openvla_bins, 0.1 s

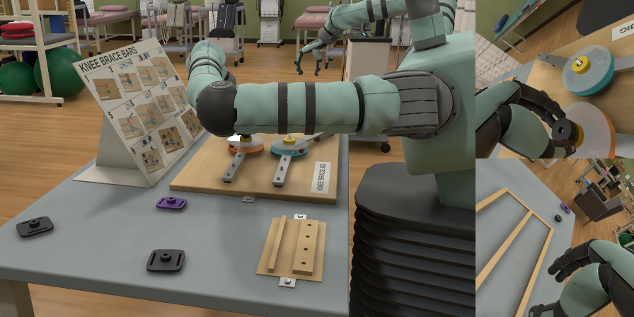R 237 -290 1555, 1 93 37, -91 -14 39, 42, tips 13 12 105, 18 67 105, 3 67 105. L 19 -71 1143, 1 93 37, -85 21 -49, 24, tips 12 -21 105, 20 -58 105, 5 -58 105. Base. Camera 432, -1 -93 -37

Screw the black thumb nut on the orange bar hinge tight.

128 128 128 128 128 128 134 128 128 128 128 128 128 128 128 128 128 128 128 128 113 122 81 128 129 128 128 128 128 128 128 128 128 128 128
